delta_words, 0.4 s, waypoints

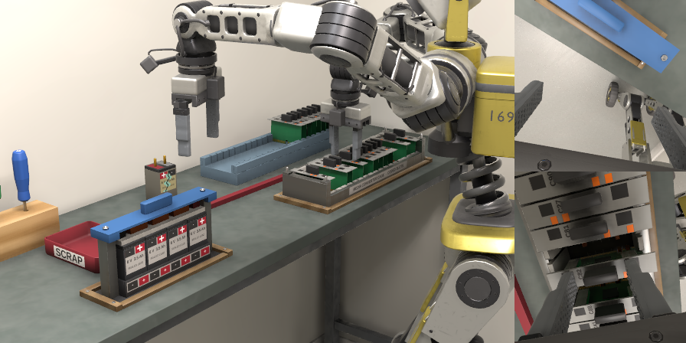R 203 602 1941, 3 100 5, 78 1 -63, 50. L -106 422 1441, 0 100 0, 35 0 94, 110. Base. Camera 687, 0 32 95, 100 1 0

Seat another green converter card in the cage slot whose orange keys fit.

R left 7 up 44 away 14 tipaway 0 L right 0
